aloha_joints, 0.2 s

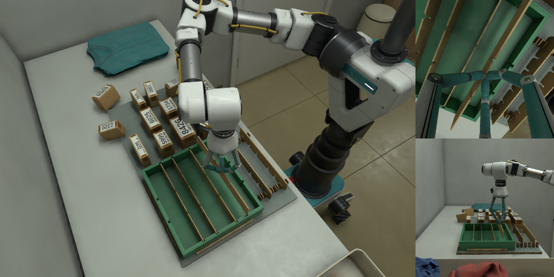R joints 113 32 -99 98 -77 88 65, 512 -46 114, -2 0 -100, -100 0 2, 0, tips 0 -7 198, 4 3 199, -4 3 199. Torso joints 245. Base. Camera 751 301 875, -28 -50 -82, -87 50 -1
[1.964, 0.562, -1.723, 1.715, -1.348, 1.534, 1.133, 0.00, 0.000, -0.007, 0.198, 0.004, 0.003, 0.199, -0.004, 0.003, 0.199, 0.245, 0.000, 0.000, 0.000]

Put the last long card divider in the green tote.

[1.949, 0.566, -1.725, 1.709, -1.345, 1.526, 1.132, 0.15, 0.000, 0.012, 0.190, -0.020, -0.011, 0.186, 0.020, -0.011, 0.186, 0.245, 0.000, 0.000, 0.000]
